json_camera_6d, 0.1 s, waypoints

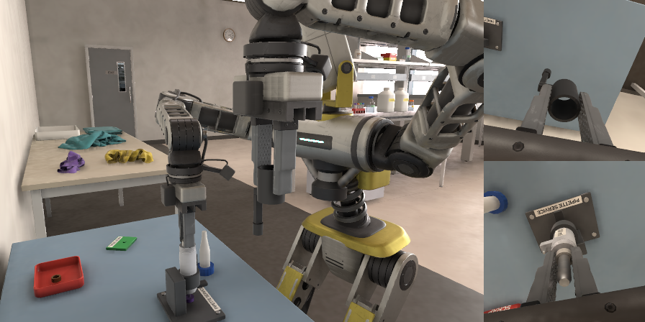R -110 155 692, 0 98 20, 43 18 -89, 18. L 36 22 409, 0 98 20, 49 18 -85, 32. Base. Camera 1208, 0 -98 -20
{"right": {"position": [-0.110, 0.155, 0.692], "rotation": [0.904, -0.083, 0.419, 0.427, 0.180, -0.886], "gripper": 0.018}, "left": {"position": [0.036, 0.022, 0.409], "rotation": [0.873, -0.096, 0.478, 0.487, 0.179, -0.855], "gripper": 0.032}, "base": [0.000, 0.000, 0.000]}

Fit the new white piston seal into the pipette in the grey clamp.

{"right": {"position": [-0.109, 0.156, 0.693], "rotation": [0.903, -0.092, 0.421, 0.430, 0.179, -0.885], "gripper": 0.009}, "left": {"position": [0.035, 0.021, 0.410], "rotation": [0.873, -0.101, 0.477, 0.488, 0.180, -0.854], "gripper": 0.019}, "base": [0.000, 0.000, 0.000]}
